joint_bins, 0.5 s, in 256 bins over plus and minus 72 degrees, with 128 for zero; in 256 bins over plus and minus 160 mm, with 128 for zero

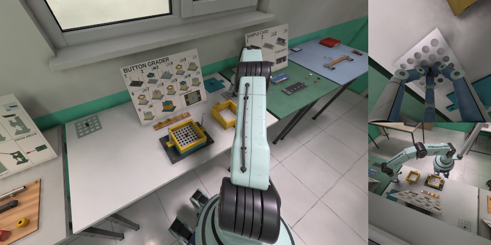R joints 66 61 45 10 70 -70, 253 -630 20, 0 0 -100, 100 2 0, 7, tips 0 -11 146, 11 7 146, -9 6 146. Torso joints 186. Base. Camera 27 150 631, 41 -50 -77, -77 -63 0

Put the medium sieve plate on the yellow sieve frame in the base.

128 112 140 128 132 128 26 128 129 127 127 127 126 129 127 126 128 128 128 128
